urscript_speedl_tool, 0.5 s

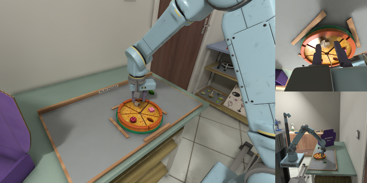R 19 382 516, 0 100 0, 97 0 24, 32. Base. Camera 1240, 4 55 83, 100 -8 0

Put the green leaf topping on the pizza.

speedl(in_tool([0.120, 0.138, -0.016, 0.00, 0.00, -0.87]), a=5)
rq_move(142)
set_base([0.000, 0.000, 0.000])
